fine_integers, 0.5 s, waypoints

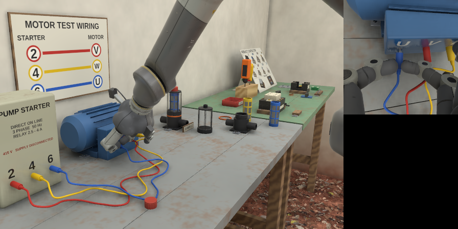R 707 199 52, 63 -14 -76, -1 -98 17, 4, tips 0 -17 160, 30 94 176, 0 11 162, -30 94 177. Base. Camera 22 794 372, 62 -75 -25, -77 -64 1
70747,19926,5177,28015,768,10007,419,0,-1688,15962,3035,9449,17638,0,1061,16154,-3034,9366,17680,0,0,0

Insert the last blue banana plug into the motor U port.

71842,19421,5369,27824,755,10215,0,0,934,14025,3034,9347,17636,0,-2796,12840,-3034,9388,17627,-3,0,1
